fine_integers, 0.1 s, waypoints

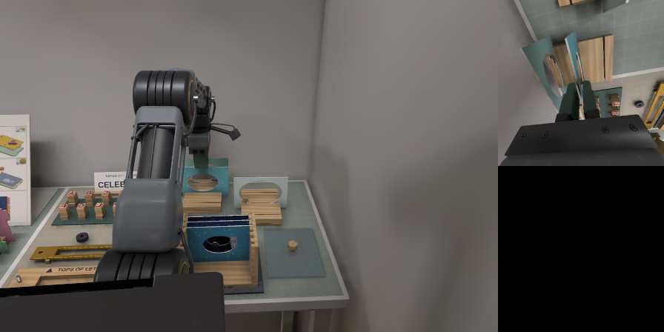R 622 -66 125, 1 -1 -100, -100 7 -1, 10. Camera -345 -112 632, 88 -8 -48, -9 -100 0
62187,-6565,12547,-21450,22927,-137,1042

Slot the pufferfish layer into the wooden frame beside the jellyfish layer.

62204,-6562,10840,-21448,22926,-142,1042
